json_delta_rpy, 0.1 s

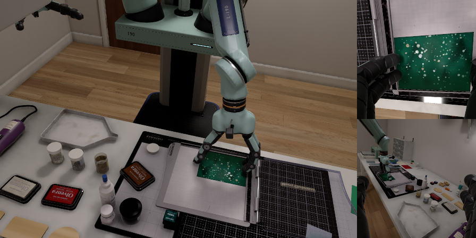R 539 -302 304, 60 79 -7, 80 -60 11, 152, tips 0 -92 177, 15 90 178, -15 90 178. L 722 335 43, 17 16 -97, 3 -99 -16, 117, tips 0 102 172, 15 -37 178, -15 -37 178. Camera 1329 292 690, -75 -15 -65, -25 97 5

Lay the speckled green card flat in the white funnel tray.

{"left": {"position": {"x": -0.5, "y": 1.1, "z": -0.7}, "grip": 0.80, "thumb": {"thumb_x": 0.0, "thumb_y": -1.2, "thumb_z": 0.9}}}
